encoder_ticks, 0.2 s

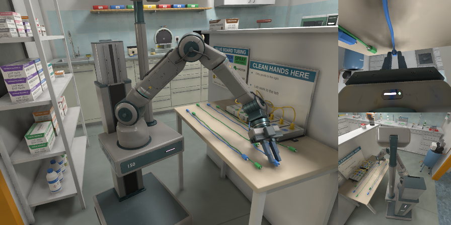R joints -45 41 7 100 -74 52 -52, 548 351 737, 69 -26 -68, 36 93 1, 16. Torso joints 320. Base. Camera 884 -295 1193, -79 48 -37, 53 84 -5
1533,2514,2131,3182,1207,2635,1451,16,320,0,0,2048

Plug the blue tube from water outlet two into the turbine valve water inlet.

1574,2489,2188,3133,1355,2670,1357,0,320,0,0,2048
